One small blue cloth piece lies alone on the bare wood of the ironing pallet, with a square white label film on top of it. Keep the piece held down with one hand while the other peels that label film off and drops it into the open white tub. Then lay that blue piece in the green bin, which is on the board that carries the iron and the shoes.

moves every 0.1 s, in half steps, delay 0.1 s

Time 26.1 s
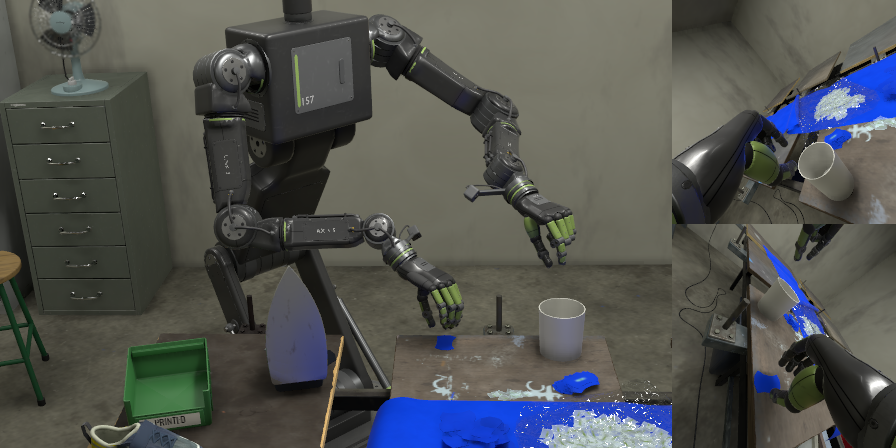C522 R546723679515595473576472441037t515521625i521572625m504572625r487572622l472575609e443681715 L600690677522589460458545579014t515474624i515433625m507456574r490459566l479461560e590648792

R500500528483526482500r500502500 L503464576
R500502526483526482500e511512563 L503464576
R500502526483526482500 L502466574
R499504524483528482500 L502466574
R499508522486528484500 L501470566
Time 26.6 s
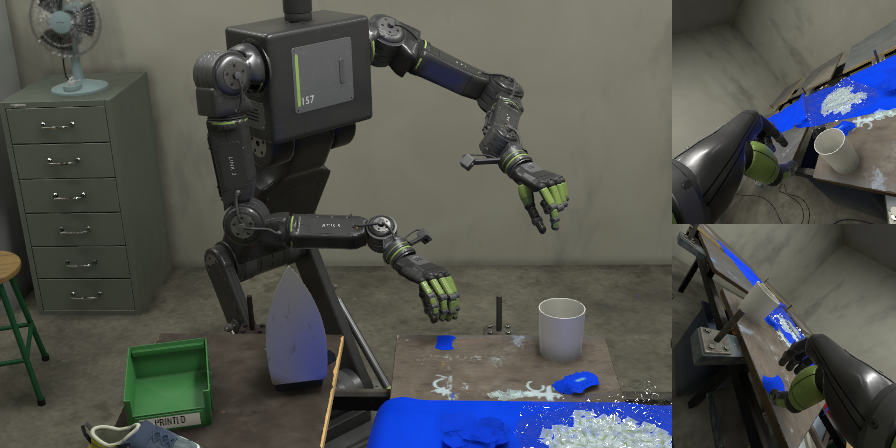C522 R546724686521587455553451430038t515520625i521573625m504573625r487574622l472576609e447684733 L601680698522589460458546579014t515474624i515433625m507456574r490459566l479461560e596641811

R499512520486526484500e529498518 L499476553
R498518514483526482500e534496497 L499482535
R496530503483526482500e547492491
R497536496488522484500e553488489 L498496502
R498536488492516489500e548486483
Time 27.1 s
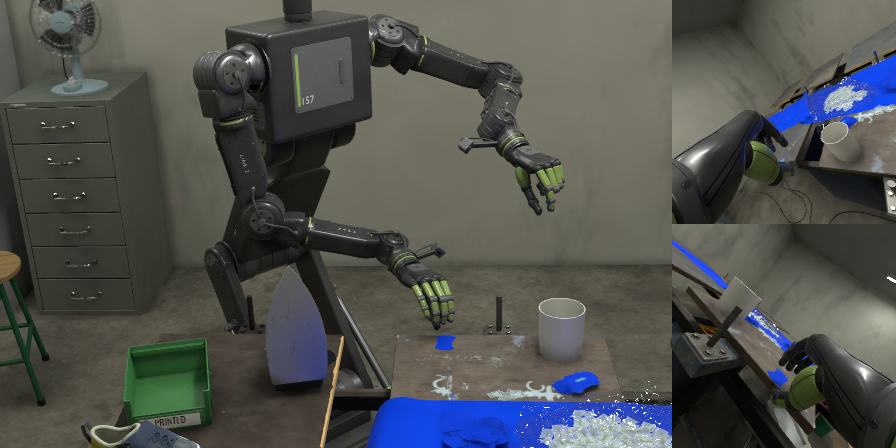C522 R546731688521576439527435429038t515520625i521573625m504573625r487574622l472576609e457683734 L601677706521589460458545579014t515474624i515433625m507456574r490459566l479461560e597637819

R496530488495510495500e536490485
R497514494
R496502499
hold
hold
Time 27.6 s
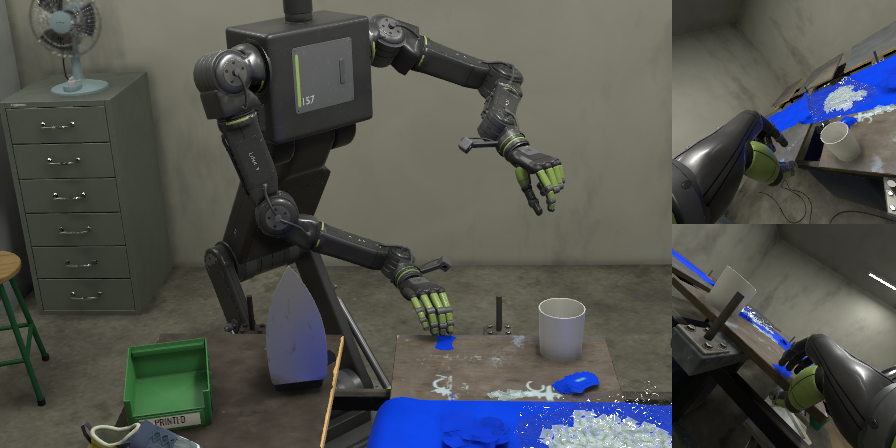C522 R546735686520574436522433429038t515520625i521573625m504573625r487574622l472576609e461681732 L602677706521589460458545579014t515474624i515433625m507456574r490459566l479461560e597637819

hold
hold
hold
R498498498
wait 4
R498502500
R498504500
